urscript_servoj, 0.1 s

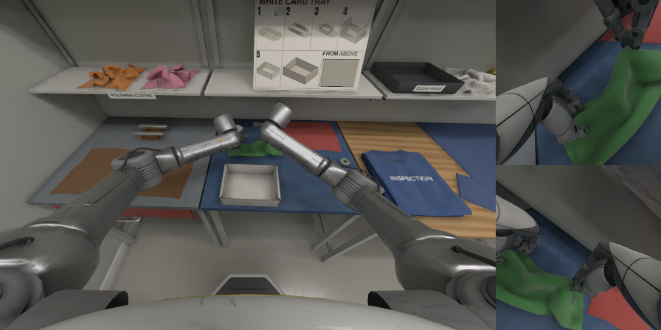R joints 48 23 -44 85 17 -78 55, 768 -103 87, 6 0 -100, 100 -3 6, 0, tips 17 42 135, 18 56 136, 7 48 68, -11 47 60. L joints 58 25 -66 72 34 -54 52, 786 47 19, 2 -1 -100, -97 26 -2, 32, tips 15 -27 134, 25 -75 136, 7 -75 135, -12 -75 132. Torso joints 716. Base. Head 0 50. Camera 134 0 630, 64 0 -77, 0 -100 0
servoj([0.8326, 0.3929, -0.7692, 1.4823, 0.2887, -1.3542, 0.9540]) # right
rq_move(255) # right
set_thumb([0.017, 0.042, 0.135]) # right
set_index([0.018, 0.056, 0.136]) # right
set_middle([0.007, 0.048, 0.068]) # right
set_ring([-0.011, 0.047, 0.060]) # right
servoj([1.0088, 0.4305, -1.1537, 1.2517, 0.5904, -0.9468, 0.9055]) # left
rq_move(177) # left
set_thumb([0.015, -0.027, 0.134]) # left
set_index([0.025, -0.075, 0.136]) # left
set_middle([0.007, -0.075, 0.135]) # left
set_ring([-0.012, -0.075, 0.132]) # left
set_torso([0.716])
set_base([0.000, 0.000, 0.0000])
set_head([0.0009, 0.8728])

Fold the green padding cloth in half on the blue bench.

set_thumb([0.022, 0.078, 0.118]) # right
set_index([0.025, 0.022, 0.117]) # right
set_ring([-0.011, 0.046, 0.060]) # right
servoj([1.0077, 0.4303, -1.1537, 1.2523, 0.5877, -0.9465, 0.9072]) # left
rq_move(185) # left
set_thumb([0.015, -0.029, 0.134]) # left
set_index([0.025, -0.070, 0.135]) # left
set_middle([0.007, -0.072, 0.135]) # left
set_ring([-0.012, -0.072, 0.132]) # left
set_base([0.000, 0.000, 0.0002])
set_head([0.0024, 0.8725])
